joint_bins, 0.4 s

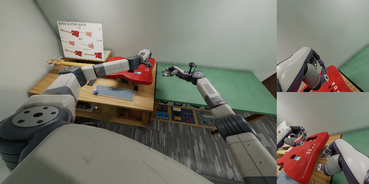R joints 59 8 -56 45 116 -45 -1, 679 93 969, -34 85 -41, 93 37 0, 10, tips 15 29 125, 16 65 125, 6 44 74, -10 40 66, -21 39 59. L joints 58 49 -69 92 -1 -35 81, 734 235 1014, 63 -13 -77, -77 1 -63, 2, tips 18 -34 107, 19 -56 108, 7 -45 67, -10 -42 59, -22 -40 54. Torso joints 737. Base. Head 26 53. Camera 117 32 1440, 54 26 -80, 44 -90 0

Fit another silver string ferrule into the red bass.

128 128 128 129 128 128 128 27 128 128 128 128 128 128 128 128 128 128 128 128 128 128 128 170 123 90 112 222 105 72 0 128 128 128 128 128 128 128 128 128 128 128 128 128 128 128 128 128 128 128 128 128
